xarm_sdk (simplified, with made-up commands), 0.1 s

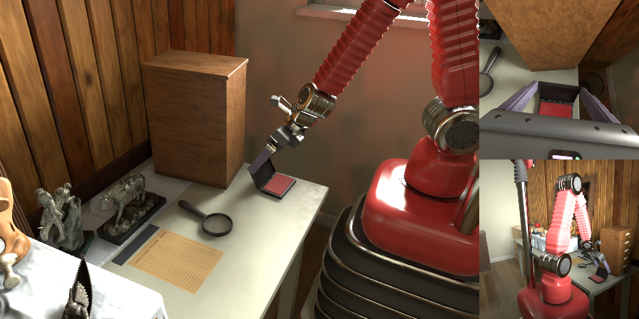R 492 96 819, 53 -5 -85, -9 -100 0, 110. Camera 124 983 1416, 38 -76 -53, -89 -46 2
arm.set_servo_cartesian([492.3, 96.0, 819.4, 179.7, -32.1, -4.9])
arm.set_gripper_position(729)

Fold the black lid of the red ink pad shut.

arm.set_servo_cartesian([492.1, 95.9, 819.6, 179.6, -32.1, -4.9])
arm.set_gripper_position(809)
